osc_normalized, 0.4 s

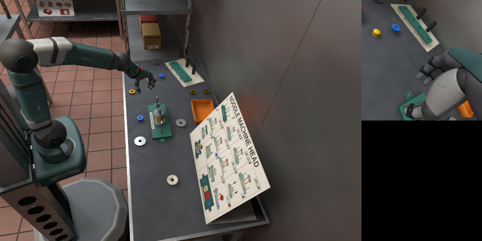R 501 127 115, 0 -1 -100, 97 25 0, 46, tips 15 16 125, 24 77 125, 6 78 125. Base. Camera 193 -738 883, 36 58 -73, 89 -46 7

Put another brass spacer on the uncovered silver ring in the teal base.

[-0.118, 0.506, -0.206, 0.004, -0.006, 0.284, 0.03, 0.000, 0.000, 0.000, 0.000, 0.000, 0.000, 0.000, 0.000, 0.000, 0.000, 0.000, 0.000]
